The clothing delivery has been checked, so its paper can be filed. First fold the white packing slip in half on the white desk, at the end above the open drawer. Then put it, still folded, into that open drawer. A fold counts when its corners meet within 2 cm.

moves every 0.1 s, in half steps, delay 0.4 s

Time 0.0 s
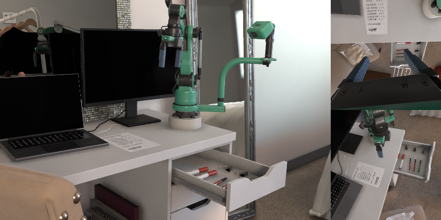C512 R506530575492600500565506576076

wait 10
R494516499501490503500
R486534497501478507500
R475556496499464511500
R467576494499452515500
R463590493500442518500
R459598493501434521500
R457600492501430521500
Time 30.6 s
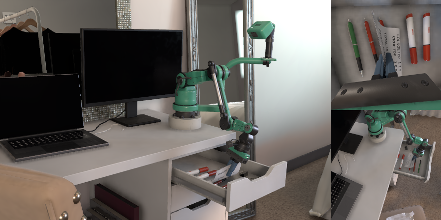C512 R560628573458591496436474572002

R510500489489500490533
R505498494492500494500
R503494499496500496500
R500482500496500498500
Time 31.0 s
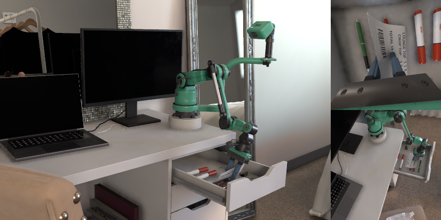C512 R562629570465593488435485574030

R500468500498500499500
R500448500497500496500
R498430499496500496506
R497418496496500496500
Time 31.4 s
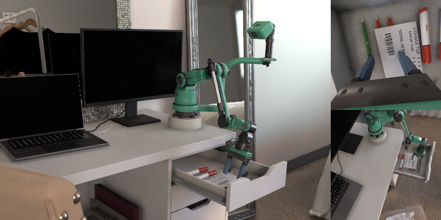C512 R563627569469594484434491575052

R497414492496500496509
R493406487494500495500
R491400487492500494507
R491408487492500494500
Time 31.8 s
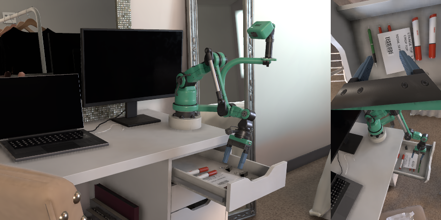C512 R563615569471594481434495575058

R493422487494500495500
R494442490495500497500
R496462494496500498500
R497482496
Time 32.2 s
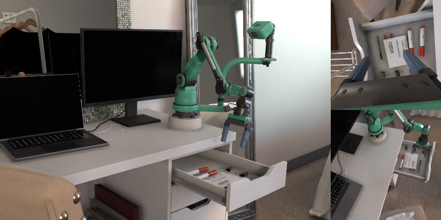C512 R562594566475594477434501575074

hold
hold
hold
hold
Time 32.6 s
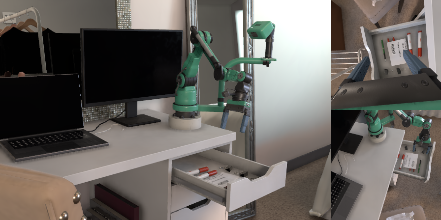C512 R561583565478594474434505575074

hold
hold
hold
hold
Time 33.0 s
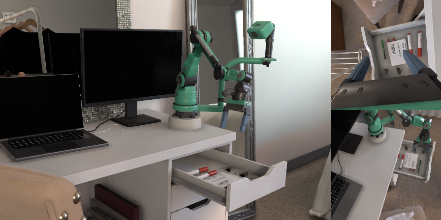C512 R561583564478594474434505575074

hold
hold
hold
hold
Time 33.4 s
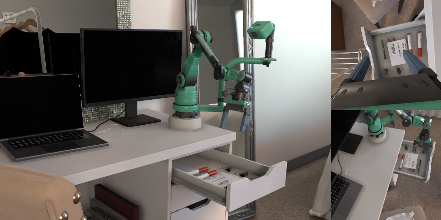C512 R561583564478594474434505575074

done
